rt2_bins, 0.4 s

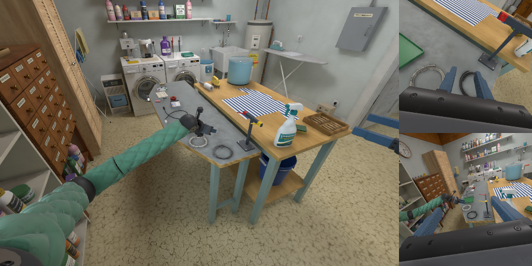R 656 -287 1251, 58 81 -7, 81 -59 -2, 110. L 914 207 958, 74 -35 -58, -39 -92 6, 40. Camera 145 26 1509, 77 25 -59, 31 -95 0

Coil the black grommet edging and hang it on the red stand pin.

0 128 128 128 128 128 128 0 151 105 62 143 143 114 162
